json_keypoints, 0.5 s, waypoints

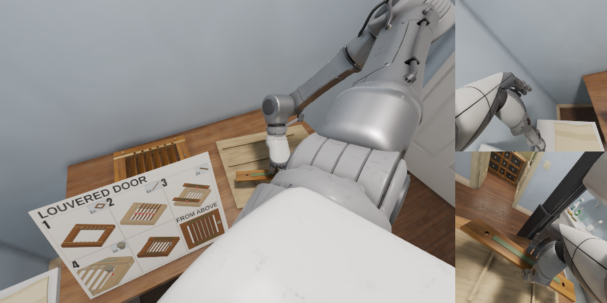R 193 -494 94, -2 1 -100, -63 77 2, 35, tips 14 25 134, 25 76 135, 6 76 135, -11 47 60. L 583 305 578, 0 0 -100, -100 0 0, 104, tips 9 10 133, 25 -112 135, 6 -113 135, -11 -113 131. Base. Head -54 50. Camera 99 -62 690, 38 -52 -77, -81 -59 0
{"right": {"points": [195.2, -495.6, 214.2, 209.9, -515.2, 93.6, 175.1, -472.7, 94.9], "thumb": [14.3, 24.8, 133.9], "index": [25.5, 76.0, 134.9], "middle": [6.5, 76.1, 135.3], "ring": [-10.8, 46.9, 60.2]}, "left": {"points": [583.0, 305.0, 698.0, 520.8, 305.0, 578.2, 644.5, 305.0, 577.9], "thumb": [8.8, 10.0, 133.1], "index": [24.9, -112.4, 134.9], "middle": [6.5, -112.6, 135.3], "ring": [-11.3, -113.3, 131.3]}, "base": [0.0, 0.0, 0.000], "head": [-0.941, 0.870]}

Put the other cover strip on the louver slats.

{"right": {"points": [249.4, -529.1, 213.7, 251.3, -547.5, 93.4, 245.8, -507.4, 94.0], "thumb": [15.4, 41.5, 130.3], "index": [24.5, 68.4, 133.3], "middle": [6.1, 68.6, 132.7], "ring": [-10.8, 46.3, 60.6]}, "left": {"points": [582.8, 303.1, 698.6, 520.8, 303.1, 578.7, 644.5, 303.1, 578.5]}, "base": [0.1, 0.1, 0.000], "head": [-0.939, 0.869]}
